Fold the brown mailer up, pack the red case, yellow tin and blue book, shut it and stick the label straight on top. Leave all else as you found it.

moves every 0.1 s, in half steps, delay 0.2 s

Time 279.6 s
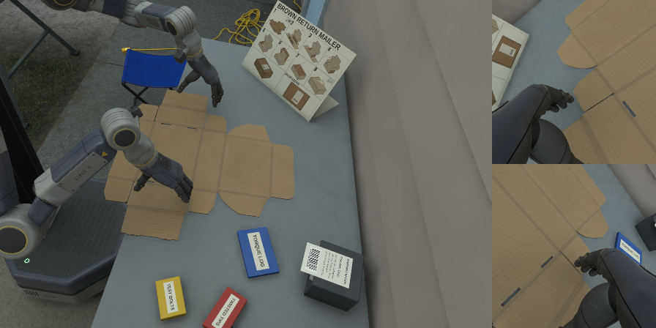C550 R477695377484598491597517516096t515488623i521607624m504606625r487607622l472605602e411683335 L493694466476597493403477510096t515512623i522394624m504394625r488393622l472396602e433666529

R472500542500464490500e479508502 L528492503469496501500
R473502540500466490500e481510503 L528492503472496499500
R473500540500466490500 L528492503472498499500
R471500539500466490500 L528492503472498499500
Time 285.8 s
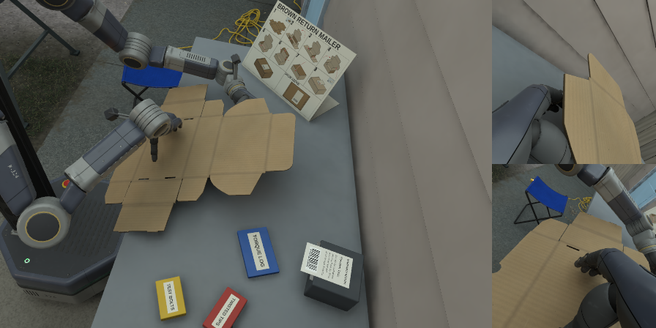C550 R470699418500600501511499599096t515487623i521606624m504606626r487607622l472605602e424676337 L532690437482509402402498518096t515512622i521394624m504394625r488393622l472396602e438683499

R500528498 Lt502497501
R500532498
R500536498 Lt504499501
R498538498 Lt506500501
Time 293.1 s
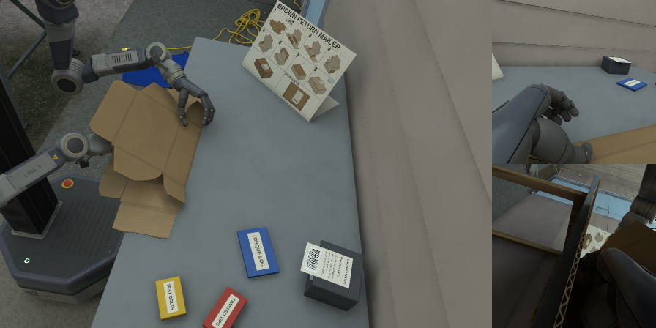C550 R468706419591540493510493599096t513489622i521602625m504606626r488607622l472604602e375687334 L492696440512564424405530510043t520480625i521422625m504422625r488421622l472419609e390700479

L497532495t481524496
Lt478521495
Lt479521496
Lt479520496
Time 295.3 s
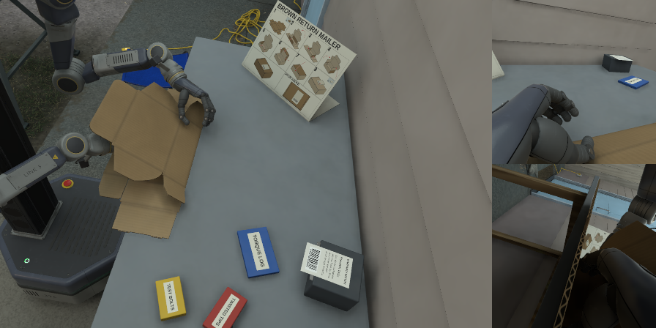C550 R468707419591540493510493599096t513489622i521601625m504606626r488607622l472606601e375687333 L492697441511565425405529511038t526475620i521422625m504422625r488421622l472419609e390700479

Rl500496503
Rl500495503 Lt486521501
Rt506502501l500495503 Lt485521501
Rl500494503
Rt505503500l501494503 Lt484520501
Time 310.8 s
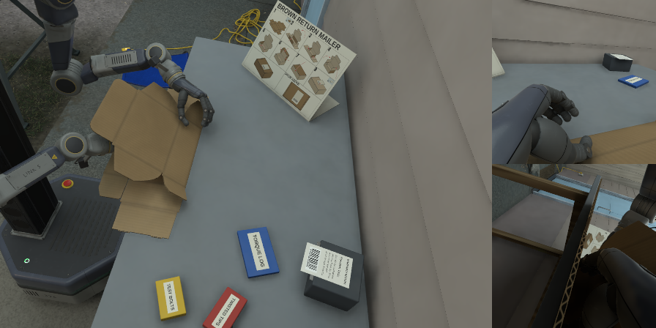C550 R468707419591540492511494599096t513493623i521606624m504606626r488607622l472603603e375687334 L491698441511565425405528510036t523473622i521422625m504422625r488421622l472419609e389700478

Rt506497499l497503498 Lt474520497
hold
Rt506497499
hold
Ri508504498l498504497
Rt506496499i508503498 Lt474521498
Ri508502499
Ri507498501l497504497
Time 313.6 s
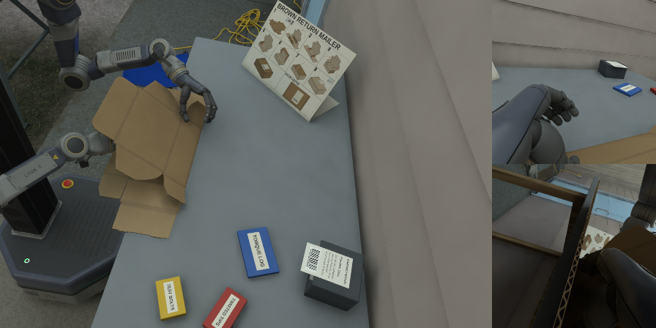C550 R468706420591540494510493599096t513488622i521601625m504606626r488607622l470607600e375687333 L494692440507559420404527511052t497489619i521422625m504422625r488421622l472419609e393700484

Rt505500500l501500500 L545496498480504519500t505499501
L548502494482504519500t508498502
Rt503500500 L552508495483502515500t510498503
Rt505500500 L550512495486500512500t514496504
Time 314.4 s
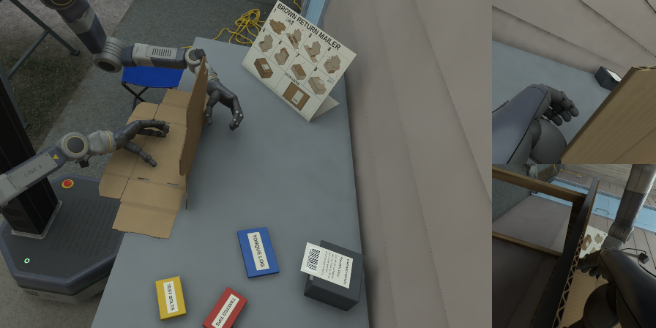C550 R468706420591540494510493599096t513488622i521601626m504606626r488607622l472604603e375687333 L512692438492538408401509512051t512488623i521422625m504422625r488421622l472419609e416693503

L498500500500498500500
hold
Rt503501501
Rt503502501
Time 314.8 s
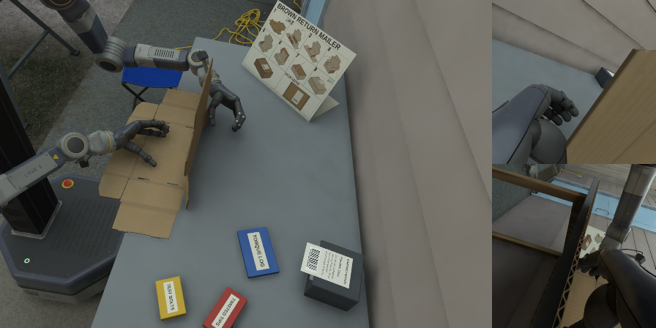C550 R468706420591540494510493599096t513488621i521601625m504606626r488607622l472604603e375687333 L514693438492536407401509512048t515485624i521422625m504422625r488421622l472419609e417692503

Rt506502501
Rt505502501
Rt506502501 L498502498
Rt505502500
Rt505502501
Rt504502500
Rt506503501
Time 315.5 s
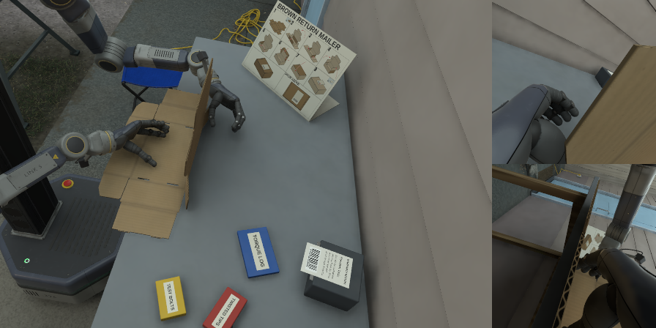C550 R468706420591540494510493599096t513489622i521601625m504606626r488607622l472604603e375687333 L514693437493536407401508511048t515485624i521422625m504422625r488421622l472419609e417693503

Rt503503501
Rt504503501
hold
hold
Rt504503501
Rt506503501
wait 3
R501502492t505503501 L505500519t500497500i500503500m500503500r500503500l500504500
R501490492t504503501 L511498539t500495500i500505500m500505500r500505500l500505500
R501484494495502503500t502502501e525494486 L512498547r500505500l500505500
R501482496497502504500t501499501i501494502e531492483 L508496544t500496500i500504500m500504500r500504500l500504500
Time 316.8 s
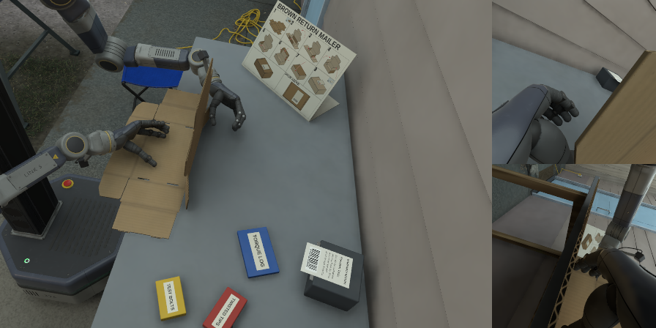C550 R468706419591541493510494599096t515491622i522598626m504606626r488607622l472604603e376687333 L515693440493537407401508511046t515484624i521423625m504423625r488422622l472421609e417692503

R499482496501502508500t496497500i501496501 L507494552t500498500i500501500m500501500l500502500
R499486496502502513500t497496500i497510498 L507492562t501488498i500506499m500503499
R501488494501500516500t500497500i497514497 L509490577t500498500i500501500m500501500r500501500e511480530
R503488492501500518500t501498500i497516496 L507490587501502496500t501488498i500507499m500504499
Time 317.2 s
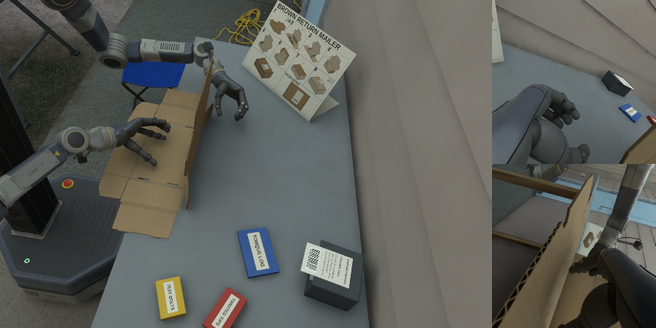C550 R468703418589546492512495599093t515490623i525589629m504606626r488607622l472604603e382686330 L517692451493536407401508511037t515480624i521428625m504427625r488427622l472425609e419691506

R506486491502500521500 L494488570503504484500t500505501i500498501m500500501
R506486491502500523500 L478486545505506472500
R504484491502500525500 L468486523508508467500m500498501
R504484491504500525500e538488495 L464486508506508465500i500498500
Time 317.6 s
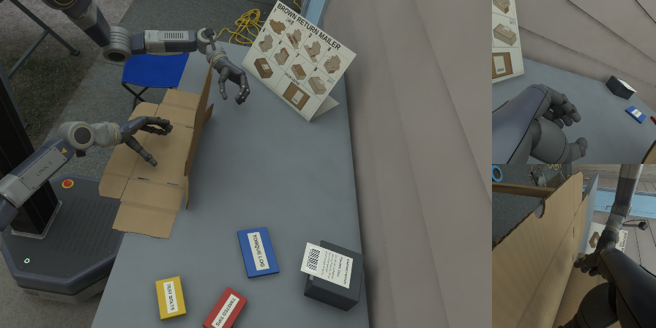C550 R469701416581559492513496599096t515488623i521605624m504606626r488607622l472604603e390682326 L518690467494538408402516513028t516473623i521431625m504430625r488428622l472425609e420688512

R504486489504500523500 L461488503506508465500
R504488489502502523500 L461488503506508465500
R506486491502502525500 L463486504506508465500
R506488491502500525500 L463488504506508465500
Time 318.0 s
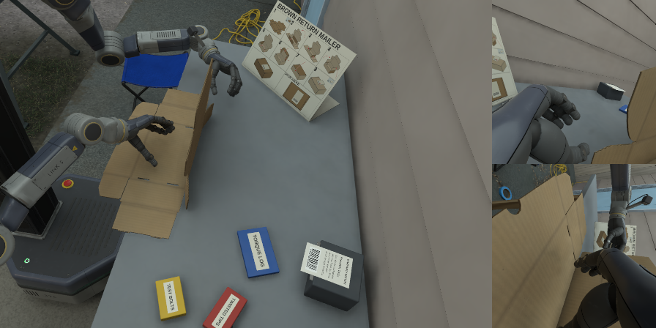C550 R470698414569572494513496599096t515488623i521606624m504606626r488607622l472604603e399678324 L510687470500544410411540520035t515478624i521428625m504428626r488428622l472425609e414691509

R506488491504500523500 L462488505506508465500
R506486489504500523500 L463488504506508465500
R506486489502500525500 L463488504506508465500e485504495
R506486491502500525500 L463488504506510465500
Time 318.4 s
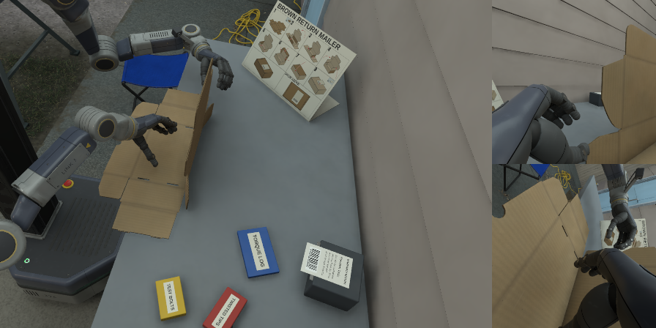C550 R471696412554584495514497599096t515488623i521606624m504606626r488607622l472604603e408673322 L503685471507548412426562527035t515478624i521428625m504428626r488428622l472425609e409694505

R506488491502502523500 L462490505506510465500
R506488489502502523500 L462490505506508465500
R506488491504500525500 L462488505506508465500
R506488491504500525500 L461488503507508463500
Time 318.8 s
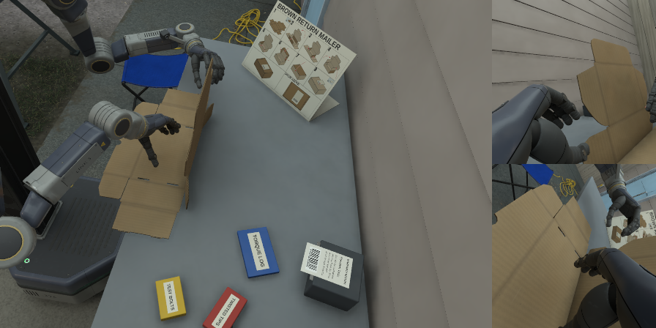C550 R472693410538592496515498599096t515488623i521606624m504606626r488607622l472604603e415666321 L495683472515549414447577535035t515478624i521428625m504428626r488428622l472425609e406695503

R506488491502500523500 L463490504506508465500
R504490491500500520500 L465490504506508467500
R503492492501500516500 L469490505507508471500
R503494496502500511500 L475492504506506479500
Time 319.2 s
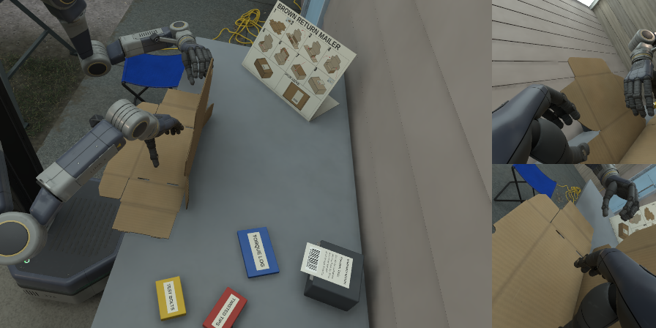C550 R473691408521598498515499599096t515488623i521606624m504606626r488607622l472604603e420662321 L488681473524548416472587541035t515478624i521428625m504428626r488428622l472425609e403697500

R500496498501500506500 L486496501502504488500
hold
hold
hold
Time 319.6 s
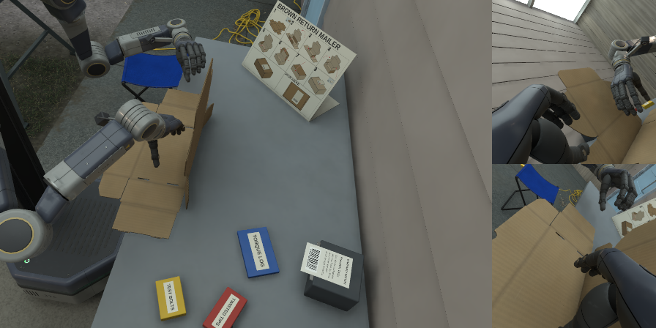C550 R473690408513599499515499599096t515488623i521606624m504606626r488607622l472604603e423660322 L484679474528547416486588545035t515478624i521428625m504428626r488428622l472425609e402697499

B497500500
B486501500
B471501500
B457501499
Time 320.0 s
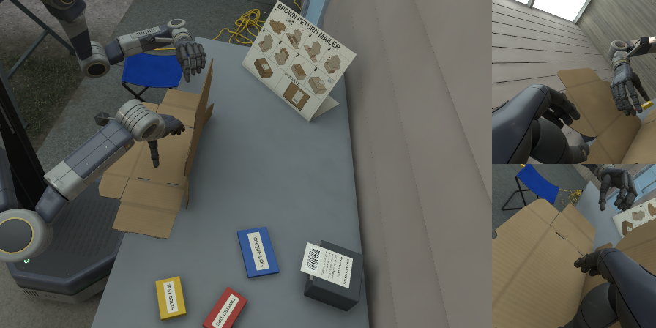C550 R473690408513599499515499599096t515488623i521606624m504606626r488607622l472604603e423660322 L483680474527547416485588545035t515478624i521428625m504428626r488428622l472425609e402697500

B448502499
B443502499
B442502499
B447502499
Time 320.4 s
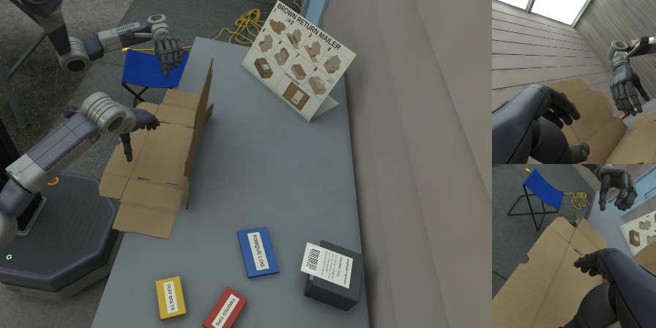C550 R452690410513599499515499599096t515488623i521606624m504606626r488607622l472604603e405660324 L463679477527547416486588545035t515478624i521428625m504428626r488428622l472425609e385697502

B456502500
B468501500
B483501500
hold
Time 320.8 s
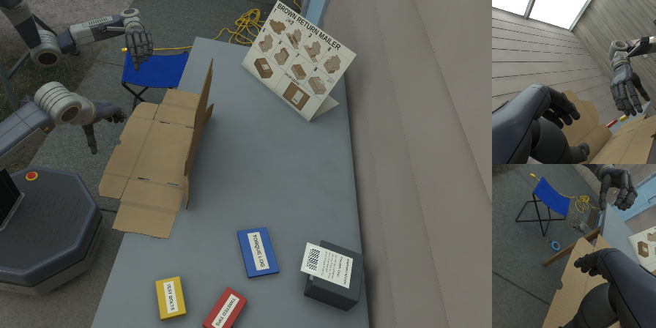C550 R431690414513599499515499599096t515488623i521606624m504606626r488607622l472604603e383660328 L442679480527547416486588545035t515478624i521428625m504428626r488428622l472425609e363697506

hold
hold
hold
hold
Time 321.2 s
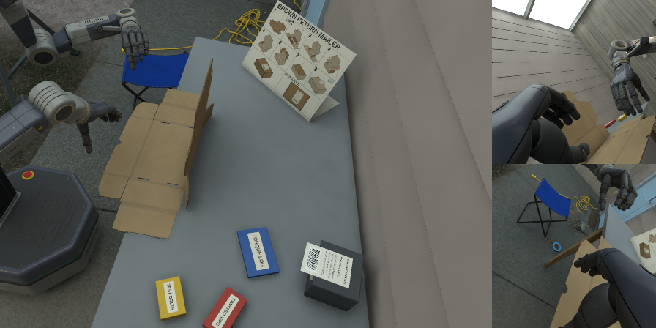C550 R430690414513599499516499599096t515488623i521606624m504606626r488607622l472604603e378660328 L441680480527547416485588545035t515478624i521428625m504428626r488428622l472425609e359697506

hold
hold
hold
hold
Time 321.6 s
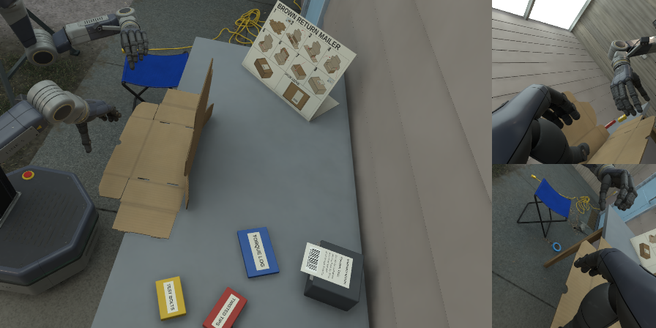C550 R429690414513599499516499599096t515488623i521606624m504606626r488607622l472604603e378660328 L440679480527547416486588545035t515478624i521428625m504428626r488428622l472425609e359697506

L498498500
hold
Le493496519
Le486492530
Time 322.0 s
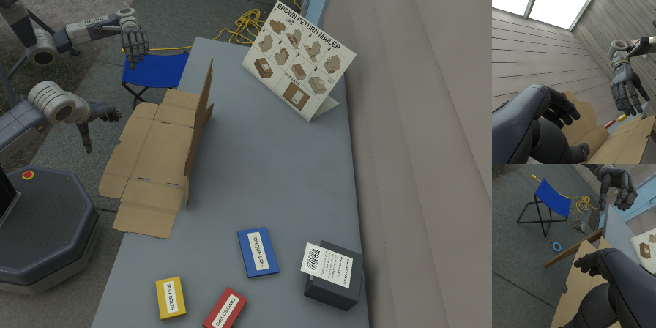C550 R429690414513599499516499599096t515488623i521606624m504606626r488607622l472604603e378660328 L440679480527547416486588545035t515478624i521428625m504428626r488428622l472425609e359697506

Le486490532
Le486488534
Le485486536
Le487484536
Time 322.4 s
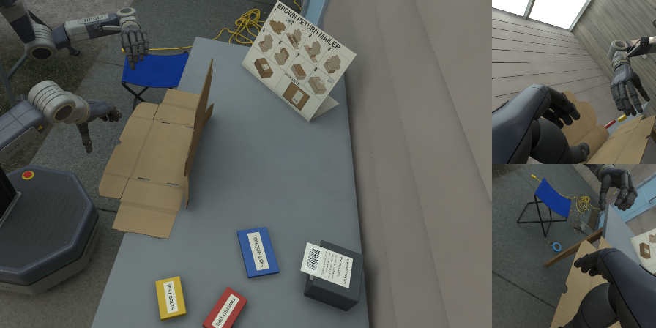C550 R429690414513599499516499599096t515488623i521606624m504606626r488607622l472604603e378660328 L440679480527547416486588545035t515478624i521428625m504428626r488428622l472425609e356695511

Le487482538
Le490486533
hold
hold
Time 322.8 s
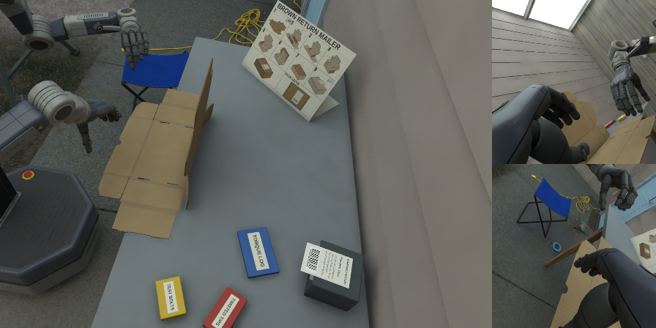C550 R429690414513599499516499599096t515488623i521606624m504606626r488607622l472604603e378660328 L440680480527547416486588545035t515478624i521428625m504428626r488428622l472425609e353692519

hold
hold
R521500496 L495510483
R548502492 L492522466
R573506489 L489532447
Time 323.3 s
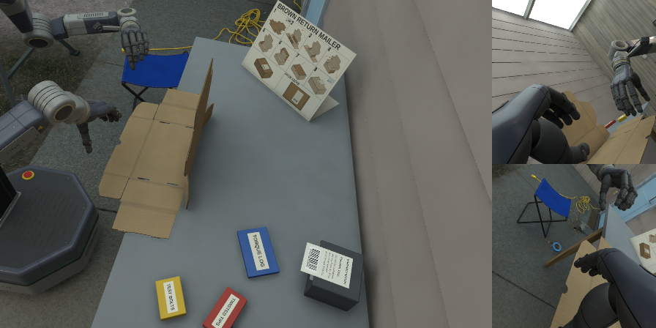C550 R430690414513599499515499599096t515488623i521606624m504606626r488607622l472604603e378660328 L440680480527547416486588545035t515478624i521428625m504428626r488428622l472425609e353691521

R590508486 L487540435e482520452
R596506485500500498500 L486546428e481520446
R598506485 L485548426e483518438
R598506485 L485546426
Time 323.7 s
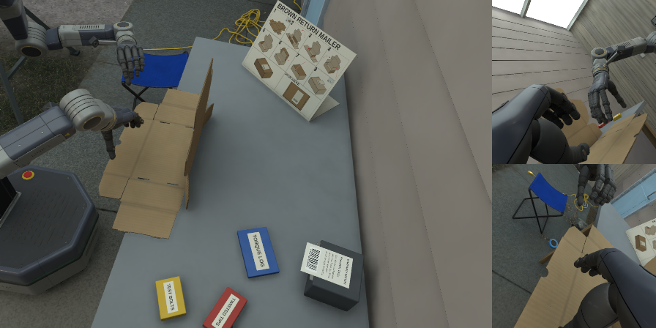C550 R447692411513599499515499599096t515488623i521606624m504606626r488607622l472604603e385658332 L438688468527547416486588545035t515478624i521428625m504428626r488428622l472425609e350695512

R596506487 L486544430e491516415
R581508488 L487538439e495512412
R565510489 L489534447
R548522492 L492532454
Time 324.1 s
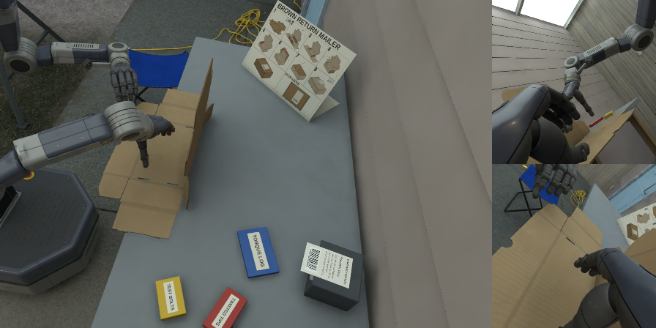C550 R466693409513599499515499599096t515488623i521606624m504606626r488607622l472604603e395654341 L436697454527547416486588544035t515478624i521428625m504428626r488428622l472425609e347699496

R533534496498500498500 L496530457
R521540498 L499526459
R513538498 L500524465
R504534499e503506509 L507516475
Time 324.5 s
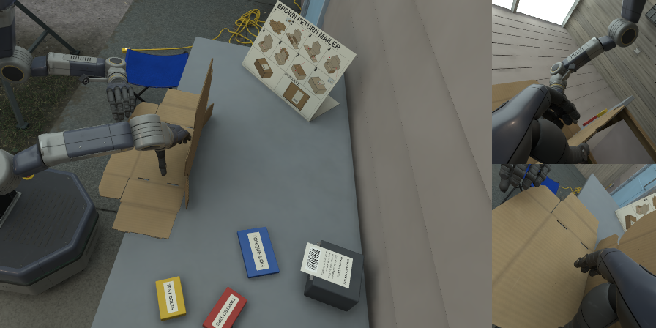C550 R479699407513599499515499599096t515488623i521606624m504606626r488607622l472604603e401652349 L434705442527547416486588545035t515478624i521428625m504428626r488428622l472425609e346700485

R500528500 L513508484
R498524500 L518502491
R498526502 L521496496500498500500e524492561
R498526500 L519484497506496501500
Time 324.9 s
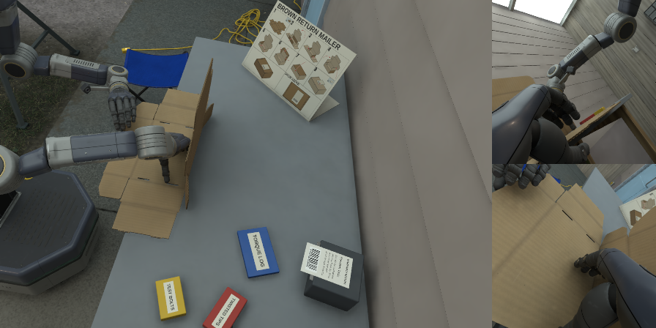C550 R480706407514599499515499599096t515488623i521606624m504605625r488607622l472604603e402654352 L437708436527547416486588545035t515478624i521428625m504428626r488428622l472425609e347700490

L511474498509494504500
Rt501502501m500502501 L509470497511492504500
L509468496511490504500
Rm500503501 L513466494514490502500t499498500
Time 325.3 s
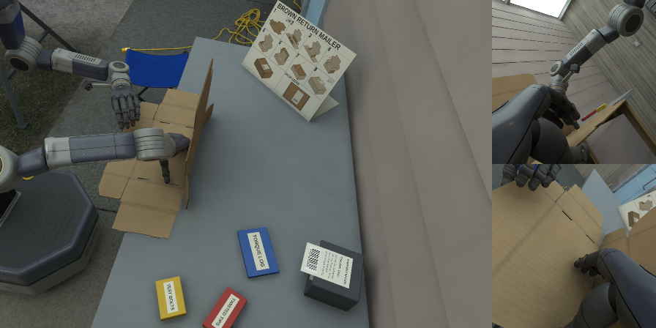C550 R480706407515599500515497599096t514486622i521605624m504605625r488607622l472604603e401654352 L440705436528551418484586548035t515479624i521428625m504428626r488428622l472425609e349699498

Ri499501500 L517464495514488502500
R496524499t501502501 L519466495512488502500t497494500
Rm501503501 L521468496510488502500t497492499
Rt501503501 L521472494510488500500t496491499
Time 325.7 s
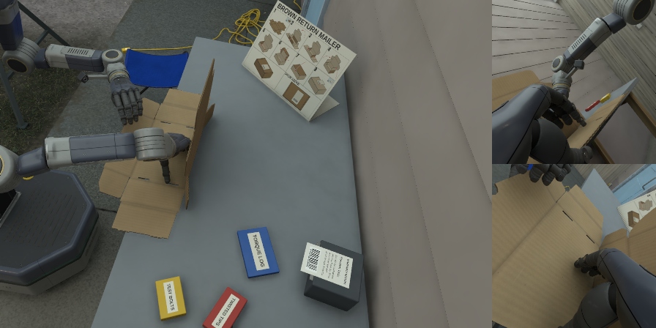C550 R480706407515599500516497599096t515487623i521606624m503605625r488607622l472604603e401654352 L442699435532559426478580555040t517484625i521428625m504428626r488428622l472425609e348699496

Ri501502499m502504501 L523476494508488499500t496490499
L523480496506490499500t496490499
L523482496504492499500t496490499
L523486496504492499500t496491498
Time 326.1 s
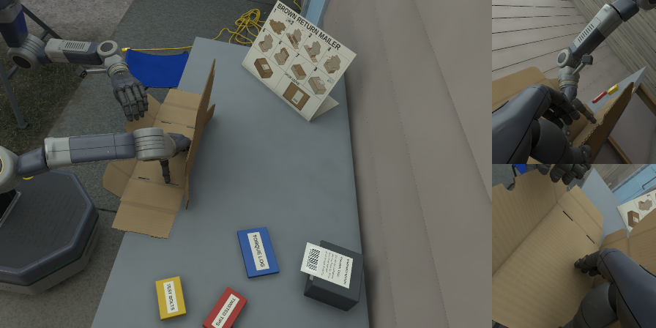C550 R480706407516599500516497599096t515487623i520605624m503605625r488607622l472604603e401655352 L447693434538565434472576559039t517482625i521428625m504428626r488428622l472425609e351699501

Ri501503499m502504501 L525488494504490499500
Ri501504499 L527490495504490501500t497493498e526490527
Rt502503501m502505500 L527490495504492501500e529488530
L527494497504494499500
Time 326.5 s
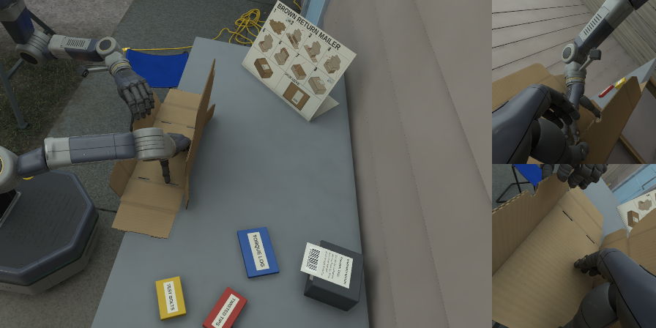C550 R480706407516599500516497599096t515487623i521605625m503606626r488607622l472604603e401655352 L452689433543568440467574559034t514477624i521428625m504428626r488428622l472425609e355697506

Ri499499500 L527496497502494498500t498495499
L529498497502494498500
L529500497502496500500t498496500
Rt501503501m502504500 L529504497502496500500
